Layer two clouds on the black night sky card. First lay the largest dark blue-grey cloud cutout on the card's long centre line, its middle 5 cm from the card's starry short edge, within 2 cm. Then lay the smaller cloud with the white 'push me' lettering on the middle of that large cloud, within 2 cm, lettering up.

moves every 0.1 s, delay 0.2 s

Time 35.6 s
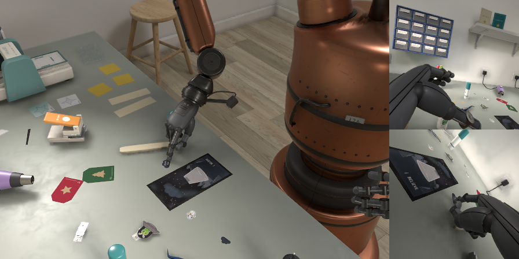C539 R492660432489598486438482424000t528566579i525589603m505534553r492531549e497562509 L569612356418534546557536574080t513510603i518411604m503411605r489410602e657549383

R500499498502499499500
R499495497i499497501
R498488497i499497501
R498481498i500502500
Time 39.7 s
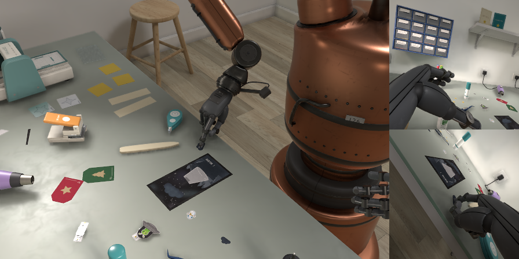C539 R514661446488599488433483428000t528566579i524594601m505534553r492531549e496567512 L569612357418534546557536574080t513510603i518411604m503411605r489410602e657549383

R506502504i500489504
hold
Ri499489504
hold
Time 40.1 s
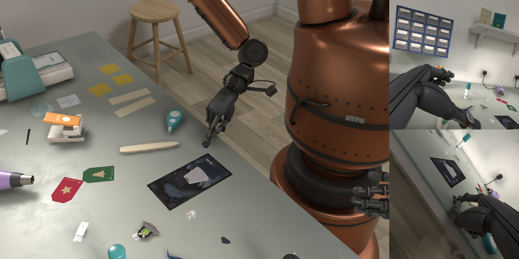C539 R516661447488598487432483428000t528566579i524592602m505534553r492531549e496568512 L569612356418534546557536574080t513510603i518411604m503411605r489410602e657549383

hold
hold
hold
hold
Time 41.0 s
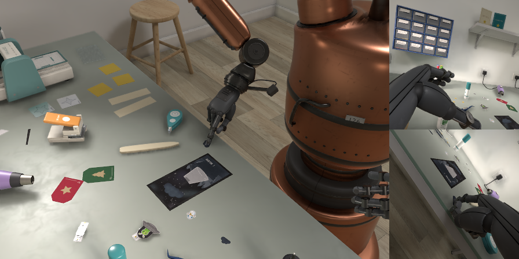C539 R517661448488598487433482428000t528566579i524592602m505534553r492531549e496569512 L569612356418534546557536574080t513510603i518411604m503411605r489410602e657549383

R505502504i500491503
R505501504
R504501504
R504501504
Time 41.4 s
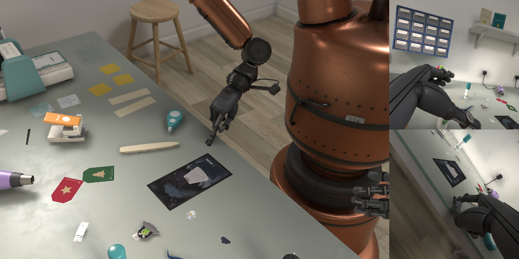C539 R519661449488599487432483428000t528566579i524592602m505534553r492531549e496569512 L569612356418534546557536574080t513510603i518411604m503411605r489410602e657549383

R503500503i500492502
R502500502
R501499501i499494502
R501499501i499496501
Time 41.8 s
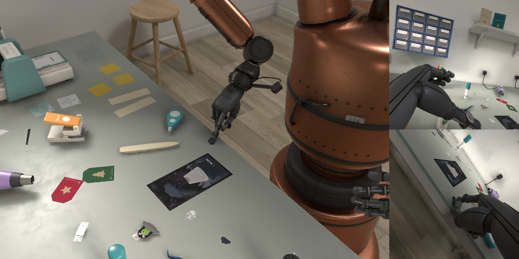C539 R520660450488599488432483428000t528566579i524589603m505534553r492531549e496569513 L569612356418534546557536574080t513510603i518411604m503411605r489410602e657549383

R501499501
R500498501
R500496500
R501492500
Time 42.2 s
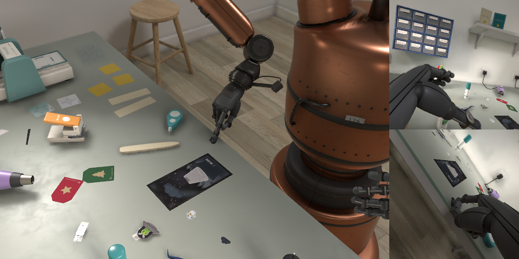C539 R520660450489599488433484428000t528566579i524587604m505534553r492531549e496568513 L569612356418534546557536574080t513510603i518411604m503411605r489410602e657549383

R501488500i500505499
R500485500i501507498e500486504
R500485500e501487504
R499491500
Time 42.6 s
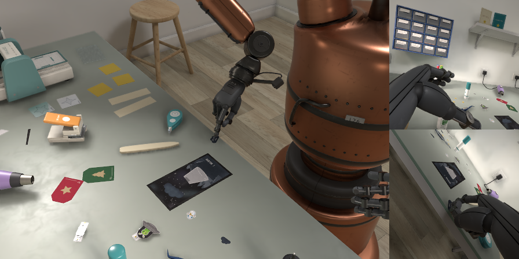C539 R520655450489599489433484428000t528566579i524589603m505534553r492531549e497563513 L569612356418534546557536574080t513510603i518411604m503411605r489410602e657549383

R500497500
hold
hold
hold
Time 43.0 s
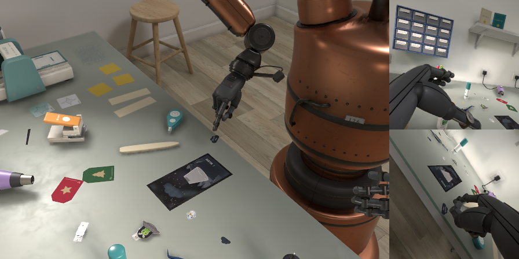C539 R520652450489599489432484428000t528566579i524592602m505534553r492531549e497561513 L569612356418534546557536574080t513510603i518411604m503411605r489410602e657549383

Rt500494507i498500501m500500501
Rt497476520i494499501m500501503r500501501
Rt492452527i492498502m500502506r500501503
Rt488439519i491497501m501501505r500501504
Rt488447507m501502506r500501504
Rt491464497r500501504
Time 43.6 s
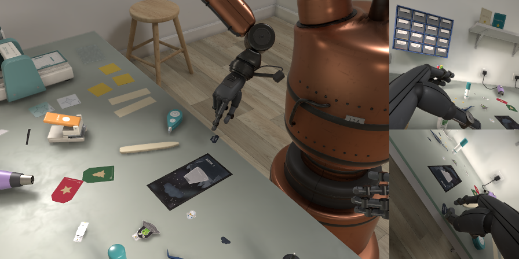C539 R520652450489599489432484428025t521526606i517591603m505535558r491532552e497561513 L569612356418534546557536574080t513510603i518411604m503411605r489410602e657549383

Ri498499500
hold
hold
hold
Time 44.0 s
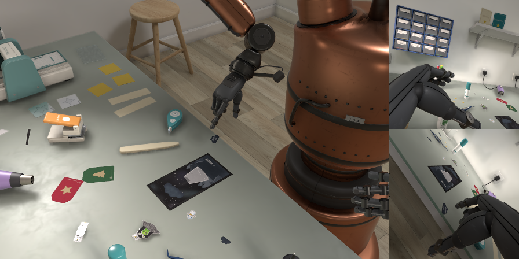C539 R520652450489599489432484428058t513492604i513589604m506536562r491533555e497561513 L569612356418534546557536574080t513510603i518411604m503411605r489410602e657549383

hold
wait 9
R500500500499500501500t500513502i500487502
R500501499496500503500t500517502i500482502
R499504498493500507500t500515501i500484501
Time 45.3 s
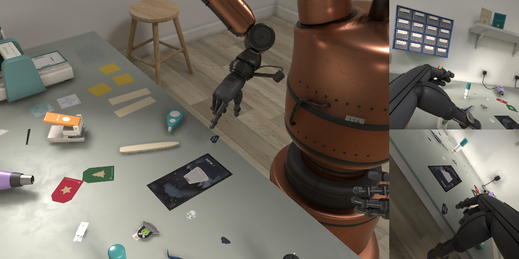C539 R520652450488598487433482428051t512495604i512582605m506537562r491533556e497562513 L569612356418534546557536574080t513510603i518411604m503411605r489410602e657549383

R498506497490499510500t500511500i500489500
R498507496487499512500t500504500i500496500
R498507496486500512500i500499500
R498507495486500512500t501510499i501492499m500500499r500501499
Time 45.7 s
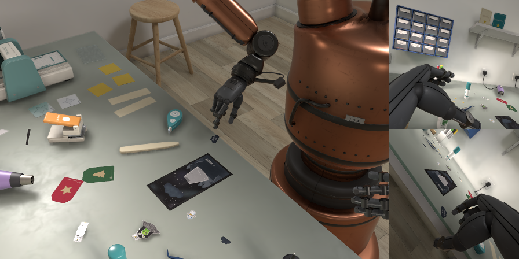C539 R519655448473592472438461432032t512508605i512569605m506537562r491533556e496573515 L569612356418534546557536574080t513510603i518411604m503411605r489410602e657549383

R498508495486500513500t500503500i500498500m499500500r500501500
R498509495486500513500t500502500e508537502
R498508495485500513500m500500501
R498508496486499513500
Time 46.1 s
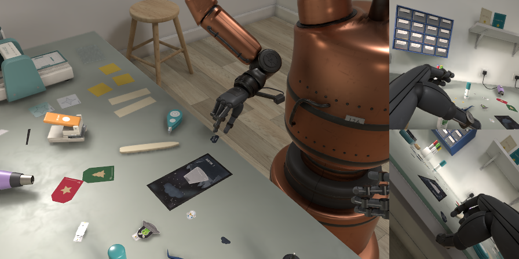C539 R517658445457577454448436443026t513512605i513566605m505537562r491534556e499589515 L569612356418534546557536574080t513510603i518411604m503411605r489410602e657549383

R498509496487499512500e511530503
R498507496489500510500e511527507
R499505498492500507500e509520507
R499504498e505510503
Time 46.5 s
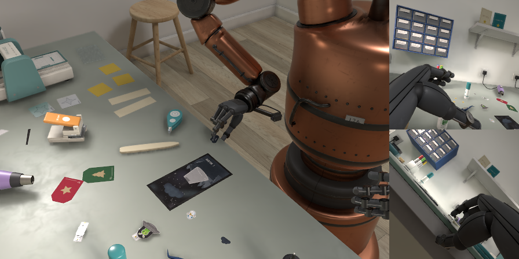C539 R516661443446561442459421455027t513512605i513567605m505537563r491534556e504602516 L569612356418534546557536574080t513510603i518411604m503411605r489410602e657549383

R498504498499500501500
R499503498
hold
hold
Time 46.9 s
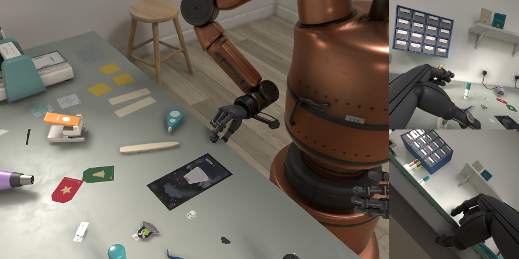C539 R516663442444557440462418458027t513512605i513567605m505537563r491534556e505606517 L569612356418534546557536574080t513510603i518411604m503411605r489410602e657549383

hold
R500501500
R500503501
R501503501
R501502501
R502502502
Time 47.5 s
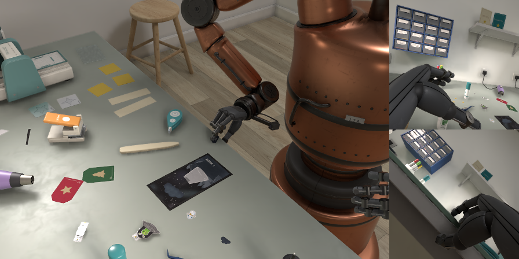C539 R516663443444557440462418458027t513512605i512567605m505537563r491534556e506606517 L569612356418534546557536574080t513510603i518411604m503411605r489410602e657549383

R503501503
R504500503
R504500503i500497500
R504500502
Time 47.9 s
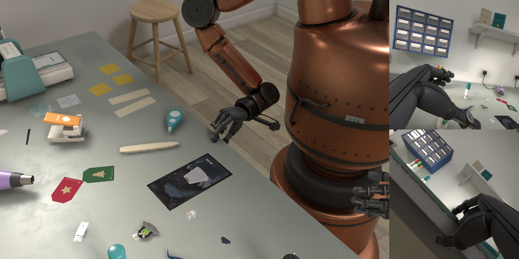C539 R517664443444557440462418458028t513512605i512569605m505537563r491534556e506607517 L569612356418534546557536574080t513510603i518411604m503411605r489410602e657549383

R503500502i501496500
R502500502
hold
Ri500495499
